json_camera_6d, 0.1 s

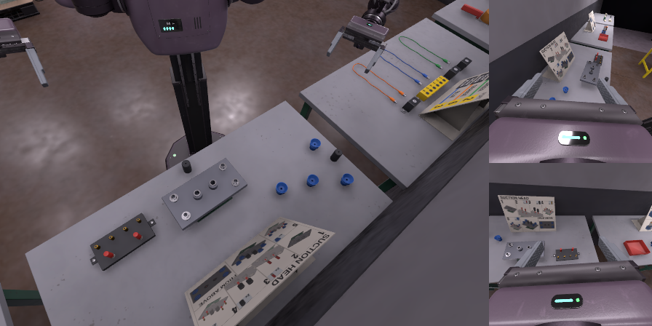R -471 -152 491, 35 93 10, -81 36 -46, 110. L 306 -303 726, -53 84 -9, -83 -50 23, 110. Base. Camera 923, 6 -48 -88
{"right": {"position": [-0.471, -0.152, 0.491], "rotation": [0.466, -0.084, -0.881, -0.811, 0.358, -0.463], "gripper": 0.110}, "left": {"position": [0.306, -0.303, 0.726], "rotation": [-0.145, -0.202, -0.969, -0.833, -0.504, 0.229], "gripper": 0.110}, "base": [0.000, 0.000, 0.000]}

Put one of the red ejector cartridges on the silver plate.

{"right": {"position": [-0.472, -0.151, 0.491], "rotation": [0.465, -0.084, -0.881, -0.811, 0.359, -0.462], "gripper": 0.110}, "left": {"position": [0.306, -0.303, 0.725], "rotation": [-0.147, -0.202, -0.968, -0.833, -0.502, 0.231], "gripper": 0.110}, "base": [0.009, 0.015, -0.074]}
